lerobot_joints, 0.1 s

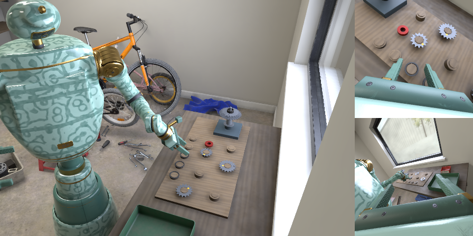R joints 22 48 -13 114 -73 73 -70, 401 -153 351, 7 99 -7, 98 -9 -19, 110. L joints -27 22 14 129 22 -112 -71, 242 493 66, 15 64 -75, 96 -27 -4, 57. Torso joints 438. Base. Camera 1153 25 919, -75 35 -56, 43 90 0
{"right_j1.pos": 22.4, "right_j2.pos": 48.0, "right_j3.pos": -13.3, "right_j4.pos": 113.8, "right_j5.pos": -73.0, "right_j6.pos": 72.9, "right_j7.pos": -69.7, "right_grip.pos": 100, "left_j1.pos": -26.7, "left_j2.pos": 22.2, "left_j3.pos": 13.6, "left_j4.pos": 128.5, "left_j5.pos": 22.1, "left_j6.pos": -111.8, "left_j7.pos": -70.9, "left_grip.pos": 52, "t1.pos": 437.5, "forward.pos": 0.0, "left.pos": 0.0, "turn_left.pos": 0.0}

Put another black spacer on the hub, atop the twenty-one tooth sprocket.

{"right_j1.pos": 22.4, "right_j2.pos": 48.0, "right_j3.pos": -13.3, "right_j4.pos": 113.8, "right_j5.pos": -72.9, "right_j6.pos": 72.9, "right_j7.pos": -69.7, "right_grip.pos": 100, "left_j1.pos": -26.9, "left_j2.pos": 22.3, "left_j3.pos": 13.5, "left_j4.pos": 128.3, "left_j5.pos": 22.0, "left_j6.pos": -111.3, "left_j7.pos": -70.8, "left_grip.pos": 52, "t1.pos": 437.5, "forward.pos": 0.1, "left.pos": -0.1, "turn_left.pos": 0.0}
